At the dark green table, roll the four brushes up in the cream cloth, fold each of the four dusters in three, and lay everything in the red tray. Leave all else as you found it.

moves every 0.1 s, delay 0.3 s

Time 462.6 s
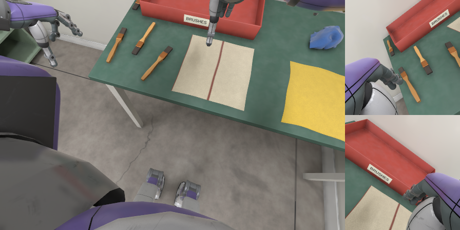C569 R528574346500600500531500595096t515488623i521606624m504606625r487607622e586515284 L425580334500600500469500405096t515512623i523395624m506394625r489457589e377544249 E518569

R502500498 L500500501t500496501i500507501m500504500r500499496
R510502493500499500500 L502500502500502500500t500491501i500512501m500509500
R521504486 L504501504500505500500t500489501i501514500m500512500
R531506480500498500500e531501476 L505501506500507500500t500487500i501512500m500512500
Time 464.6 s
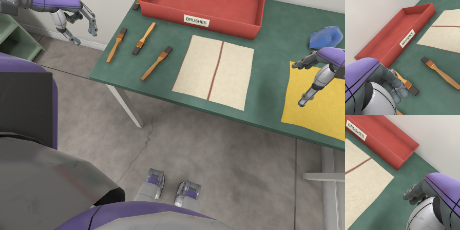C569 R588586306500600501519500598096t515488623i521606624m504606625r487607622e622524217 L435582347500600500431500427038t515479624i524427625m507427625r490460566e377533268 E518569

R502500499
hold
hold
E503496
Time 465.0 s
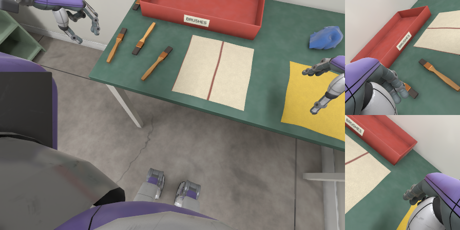C569 R592587303500600500518500598096t515488623i521606624m504606625r487607622e622524212 L435582348500600500429500429038t515479624i524427625m507427625r490460566e377532270 E518569

E517478
R500500500500499500500 E535452
E548434
E545436
hold
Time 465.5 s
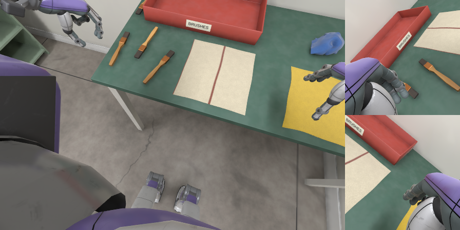C566 R594588299500600500521500598096t515488623i521606624m504606625r487607622e621525208 L439582349500600500427500431038t515479624i524427625m507427625r490460566e378532273 E520566

hold
hold
hold
hold
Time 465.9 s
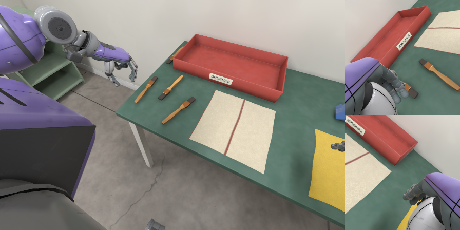C552 R603591278500600500537500593096t515488623i521606624m504606625r487607622e614529183 L459586353500600500416500445038t515479624i524427625m507427625r490460566e386536289 E530552

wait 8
Lt500505501i499494502m499506497
Lt500516502i497482502m498518484
Lt500526500i496474500m499528466
Lt500526497i494477497m501522460
Li494487497m501509469
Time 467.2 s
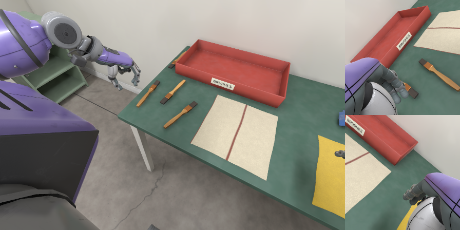C552 R604591277500600500538500593096t515488623i521606624m504606625r487607622e614529182 L460586354500600500416500445039t515480625i523425626m506428624r490460566e387536290 E530552

Lt500508498i496495498m501502487
Lm500500495
Lm500500497
hold
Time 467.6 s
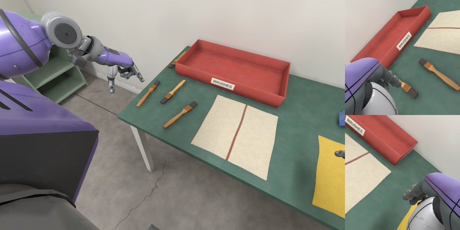C552 R604591277500600500538500593096t515488623i521606624m504606625r487607622e614529182 L460586354500600500416500445069t515510623i516396624m506457578r490460566e387536290 E530552

hold
B502504497
B506510493
L499501501 B509516488
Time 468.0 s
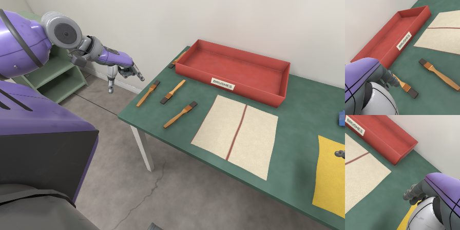C552 R604591277500600500538500593096t515488623i521606624m504606625r487607622e614529182 L460586354500600500416500445072t515512623i515395624m506457574r490460566e387536290 E530552

R499500503 B513522484
B516527480
B518531477
B519533474
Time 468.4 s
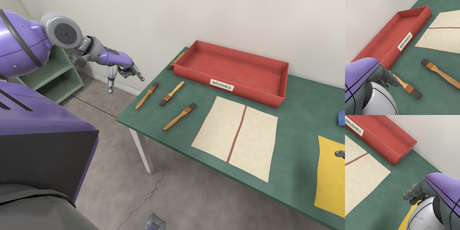C552 R604592277500600501538500593096t515488623i521606624m504606625r487607622e615529182 L460586354500600500416500445072t515512623i515395624m506457574r490460566e387536288 E530552

B520535473
B521536472
B522537472
B521536473
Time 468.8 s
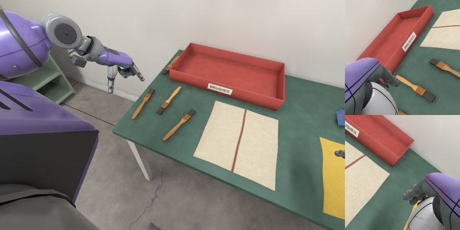C552 R604591277500600501538500593096t515488623i521606624m504606625r487607622e614529183 L460586354500600500416500445072t515512623i515395624m506457574r490460566e387536290 E530552

B520533476
B517529478
B514524482
B511519485
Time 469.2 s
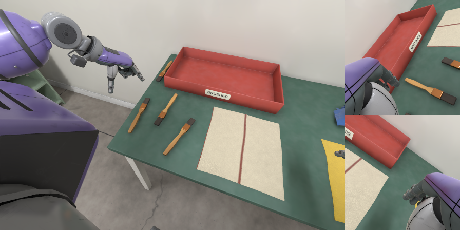C552 R604591277500600500538500593096t515488623i521606624m504606625r487607622e616529182 L460587353500600500416500445072t515512623i515395624m506457574r490460566e387536286 E530552

B508514489
B505508494
hold
B500500499
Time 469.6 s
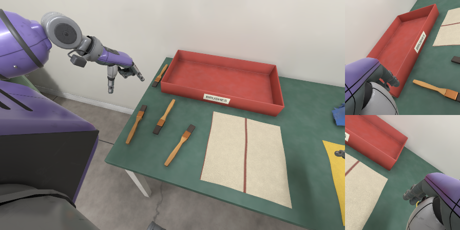C552 R604591277500600500538500593096t515488623i521606624m504606625r487607622e615529182 L460587353500600500416500446072t515512623i515395624m506457574r490460566e387536288 E530552

B500501499
B501503498
B502504498
B503504497
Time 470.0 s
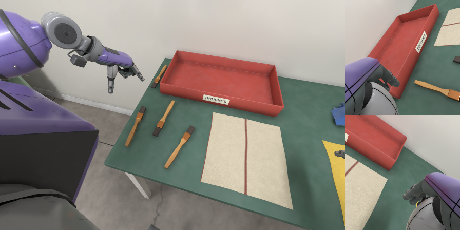C552 R604592277500600501538500593096t515488623i521606624m504606625r487607622e614529183 L460586354500600500416500445072t515512623i515395624m506457574r490460566e386536290 E530552

B503505496
B503506496
B503506495
B504507495
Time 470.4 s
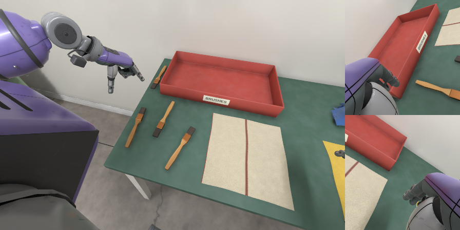C552 R604591277500600500538500593096t515488623i521606624m504606625r487607622e614529182 L460586353500600500416500446072t515512623i515395624m506457574r490460566e387536289 E530552

B504507494
B505508494
B505508494
B505509494
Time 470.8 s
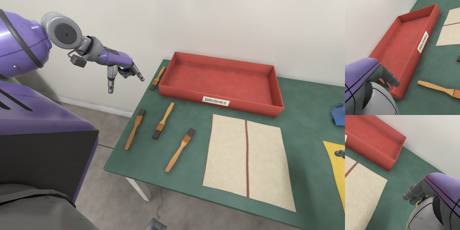C552 R604591277500600500538500593096t515488623i521606624m504606625r487607622e614529182 L460586354500600500416500445072t515512623i515395624m506457574r490460566e387536289 E530552

B505509493
B505510493
B505510493
B506510493
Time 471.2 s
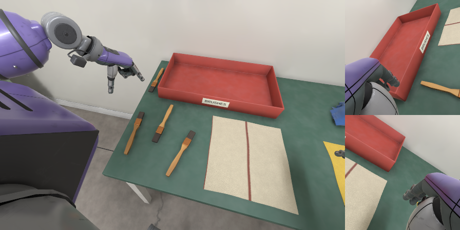C552 R604591277500600500538500593096t515488623i521606624m504606625r487607622e614529182 L460586353500600500416500445072t515512623i515395624m506457574r490460566e387536289 E530552

B506510492
B506510492
B505509493
B505509493
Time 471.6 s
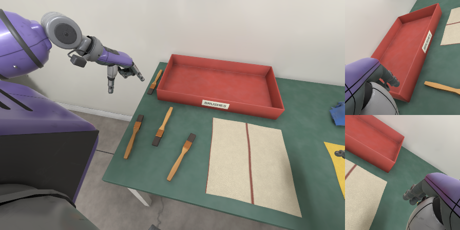C552 R604591277500600501538500593096t515488623i521606624m504606625r487607622e614529182 L460586354500600500416500446072t515512623i515395624m506457574r490460566e387536289 E530552

B505509493
B505509493
B505509494
B505508494
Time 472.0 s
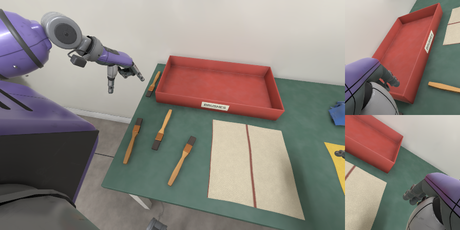C552 R604591277500600500538500593096t515488623i521606624m504606625r487607622e614529183 L460586354500600500416500445072t515512623i515395624m506457574r490460566e387536290 E530552

B504507495
B504507495
B503506495
B503506496
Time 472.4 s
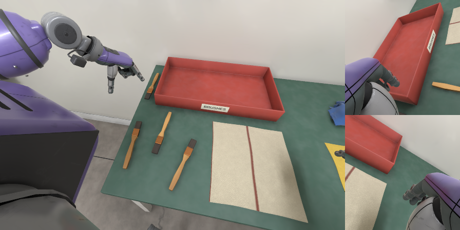C552 R604591277500600500538500593096t515488623i521606624m504606625r487607622e614529182 L460587353500600500416500446072t515512623i515395624m506457574r490460566e387536289 E530552

B503505496
B502504497
B502503498
B501502498
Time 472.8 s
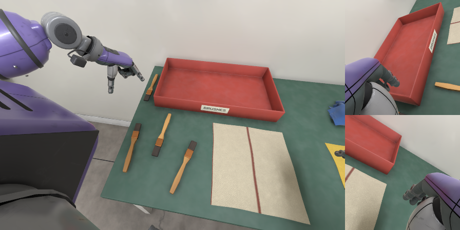C552 R604591277500600500538500593096t515488623i521606624m504606625r487607622e614529183 L460586354500600500416500445072t515512623i515395624m506457574r490460566e387536290 E530552

B501502499
hold
hold
hold
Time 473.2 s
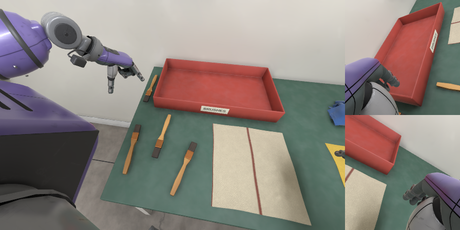C552 R604591277500600500538500593096t515488623i521606624m504606625r487607622e614529183 L460586353500600500416500445072t515512623i515395624m506457574r490460566e387536289 E530552

hold
hold
hold
hold
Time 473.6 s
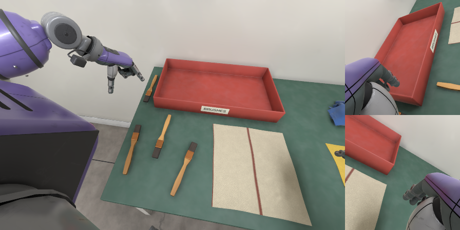C552 R604591277500600500538500593096t515488623i521606624m504606625r487607622e614529183 L460586353500600500416500445072t515512623i515395624m506457574r490460566e387536289 E530552

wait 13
Le500505499
Le501510499
Le501514498
Le502514499
Le502514499
Le503516499
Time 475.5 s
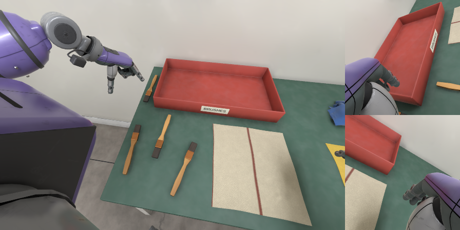C552 R604591277500600500538500593096t515488623i521606624m504606625r487607622e614529183 L460586353500600500416500446072t515512623i515395624m506457574r490460566e387540289 E530552

Le505521499
Lt500499501i500502501e506523499
L500500503501502500500t500493501i500507501e506517501
L501501507503504501500t500489501i500511501e505509503
